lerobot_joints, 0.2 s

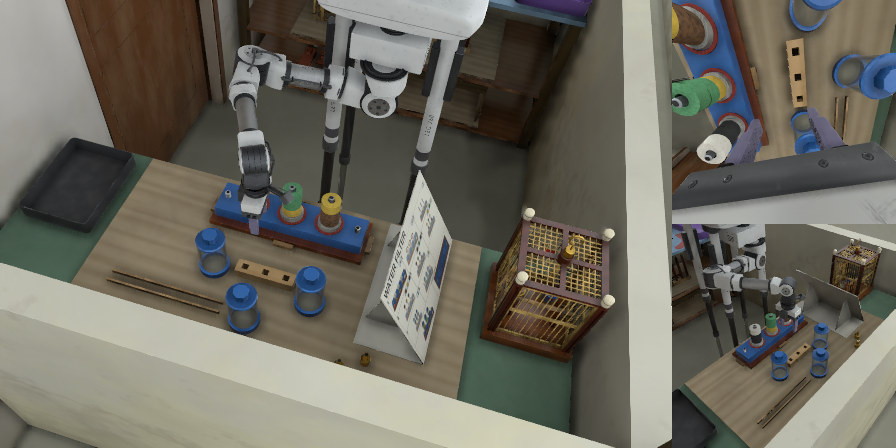R joints 79 101 -84 106 -77 92 -67, 674 -200 226, 0 1 -100, 100 9 0, 64. Torso joints 673. Base. Camera 1520 170 1446, -59 -12 -80, -28 96 7
{"j1.pos": 79.3, "j2.pos": 100.9, "j3.pos": -83.9, "j4.pos": 106.2, "j5.pos": -77.2, "j6.pos": 92.4, "j7.pos": -67.4, "grip.pos": 58, "t1.pos": 673.0, "forward.pos": 0.0, "left.pos": 0.0, "turn_left.pos": 0.0}

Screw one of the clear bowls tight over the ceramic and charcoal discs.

{"j1.pos": 70.6, "j2.pos": 100.5, "j3.pos": -86.1, "j4.pos": 95.6, "j5.pos": -78.8, "j6.pos": 92.3, "j7.pos": -71.1, "grip.pos": 58, "t1.pos": 673.0, "forward.pos": -0.1, "left.pos": -0.2, "turn_left.pos": 0.0}
